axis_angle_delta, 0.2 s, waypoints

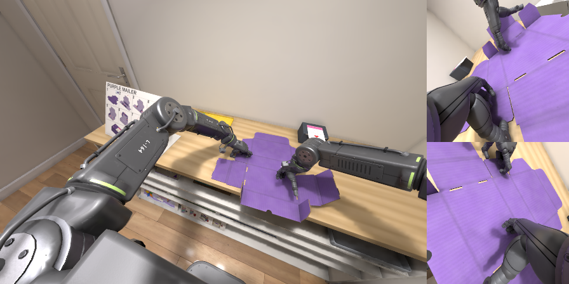R 501 -137 39, -48 -22 -85, 78 34 -53, 81, tips 13 -26 94, 18 103 95, 3 103 95, -10 105 93, -24 101 75. L 610 71 2, 3 -8 -100, -32 94 -9, 33, tips 12 -7 91, 13 -69 92, 5 -37 62, -8 -34 55, -18 -33 50. Base. Camera 123 32 567, 67 26 -69, 37 -93 0

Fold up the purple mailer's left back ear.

right position: -0.2 -0.2 -1.1; rotation: -0.31 0.95 0.05 3.1; thumb: 0.0 0.0 0.0; index: 0.1 0.1 0.0; middle: 0.0 2.0 -0.9; ring: 0.0 0.1 -0.1; little: 0.0 0.0 0.0
left position: 0.1 -0.4 0.6; rotation: -0.96 -0.27 0.00 5.5; gripper: 3.1; thumb: 0.1 -0.3 0.0; index: 0.0 0.0 0.0; middle: -0.1 0.0 0.0; ring: 0.1 0.0 0.0; little: 0.0 0.0 0.1
base: 0.0 0.0 0.0
